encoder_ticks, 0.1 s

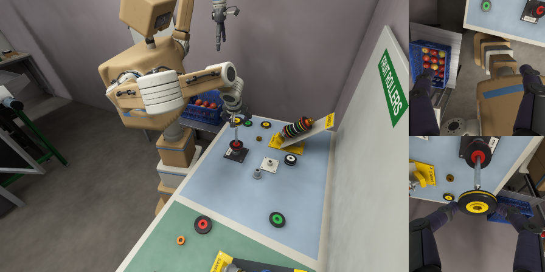R joints 114 34 -111 106 -46 25 -10, 395 -110 216, 0 50 -87, -100 -1 0, 55, tips 0 -35 146, 0 36 146. L joints 165 17 -120 99 -84 69 -115, 283 200 448, 0 0 -100, 0 -100 0, 126, tips 0 75 146, 0 -74 147. Torso joints 585. Base. Camera 482 -773 704, -26 72 -65, 96 25 -11
3349,2438,780,3253,1520,2328,1938,55,0,-35,146,0,36,146,3931,2237,679,3174,1093,2829,743,126,0,75,146,0,-74,147,585,0,0,2048

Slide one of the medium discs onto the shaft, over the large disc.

3336,2436,775,3250,1526,2318,1932,40,0,-17,142,0,10,139,3930,2236,679,3173,1093,2829,742,126,0,75,146,0,-74,147,585,0,0,2048
